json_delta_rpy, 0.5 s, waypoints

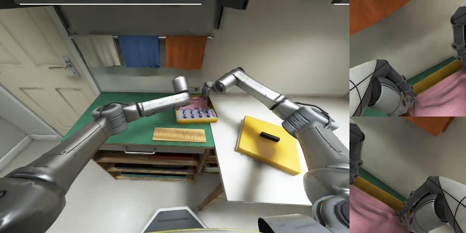R 784 -252 86, 18 10 -98, 98 -1 18, 0, tips 19 50 132, 26 61 136, 5 58 134, -11 54 131. L 784 -103 87, 18 -10 -98, -98 -1 -18, 0, tips 19 -52 132, 27 -62 137, 5 -57 135, -11 -51 132. Base. Head -4 45. Camera 138 -7 565, 70 -4 -72, -6 -100 0

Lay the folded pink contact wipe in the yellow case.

{"right": {"position": {"x": 20.4, "y": -0.2, "z": -24.1}, "rotation": {"roll": 0.0, "pitch": -2.0, "yaw": 0.0}, "thumb": {"thumb_x": 3.0, "thumb_y": 25.0, "thumb_z": -13.1}, "index": {"index_x": -4.4, "index_y": -20.1, "index_z": -9.0}, "middle": {"middle_x": 0.0, "middle_y": -8.0, "middle_z": -4.0}, "ring": {"ring_x": 0.0, "ring_y": -0.1, "ring_z": 0.0}}, "left": {"position": {"x": 20.5, "y": 0.4, "z": -23.8}, "rotation": {"roll": -0.2, "pitch": -2.3, "yaw": 0.0}, "thumb": {"thumb_x": 2.0, "thumb_y": -24.0, "thumb_z": -13.0}, "index": {"index_x": -6.6, "index_y": 24.5, "index_z": -11.0}, "middle": {"middle_x": 0.2, "middle_y": 8.7, "middle_z": -4.6}, "ring": {"ring_x": 0.0, "ring_y": 0.1, "ring_z": 0.0}}, "base": {"forward": 0.1, "left": -0.1, "turn_left": 0.0}}
